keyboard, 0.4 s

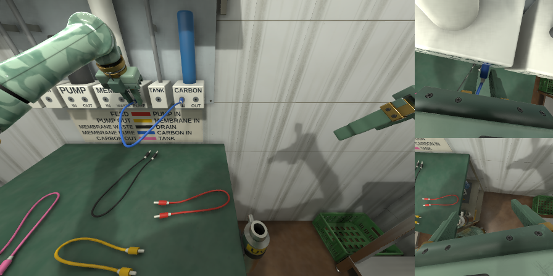R 307 131 238, -20 83 52, 94 1 34, 110. L -265 163 498, 0 89 46, 100 1 -1, 24. Base. Head 0 33. Camera 454, 0 55 84, 100 0 0

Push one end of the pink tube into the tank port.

L> a1 r1 z4
